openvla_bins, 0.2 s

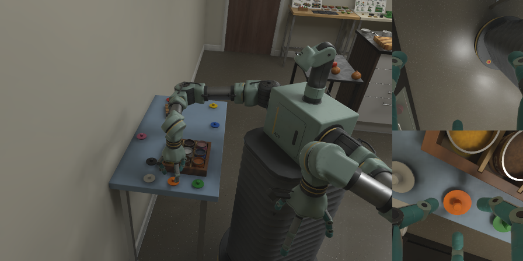R -94 180 1238, -4 82 56, 98 15 -14, 60, tips 0 -38 146, 33 19 146, -33 19 146. L 266 260 778, -4 82 57, -39 -54 75, 142, tips 0 82 147, 71 -41 147, -71 -41 147. Base. Camera 908, 4 -82 -57

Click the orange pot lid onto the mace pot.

128 127 129 128 128 128 108 128 128 128 128 128 128 128 128 128 128 128 128 128 128 128 255 128 128 128 128 128 128 128 128 128 128 128 128
